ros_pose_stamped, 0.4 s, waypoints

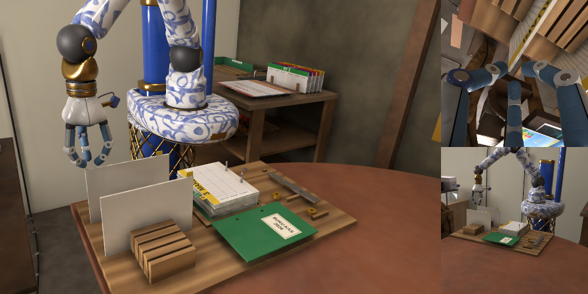R 348 -390 190, 1 0 -100, 100 0 1, 20, tips 0 -18 147, 15 9 147, -16 9 147. Base. Camera 1071 -517 524, -77 51 -39, 53 84 6
pose: {position: {x: 0.3485, y: -0.3903, z: 0.1898}, orientation: {x: 0.706, y: 0.708, z: 0.003, w: 0.004}}
gripper: {position: 0.0203}
thumb: {thumb_x: 0.0000, thumb_y: -0.0183, thumb_z: 0.1470}
index: {index_x: 0.0154, index_y: 0.0093, index_z: 0.1467}
middle: {middle_x: -0.0157, middle_y: 0.0090, middle_z: 0.1468}
base: {forward: 0.0000, left: 0.0000, turn_left: 0.000}

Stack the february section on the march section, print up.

pose: {position: {x: 0.3495, y: -0.3865, z: 0.1596}, orientation: {x: 0.706, y: 0.708, z: 0.003, w: 0.004}}
gripper: {position: 0.0083}
thumb: {thumb_x: 0.0000, thumb_y: -0.0123, thumb_z: 0.1470}
index: {index_x: 0.0100, index_y: 0.0061, index_z: 0.1468}
middle: {middle_x: -0.0107, middle_y: 0.0060, middle_z: 0.1468}
base: {forward: -0.0001, left: 0.0001, turn_left: 0.000}
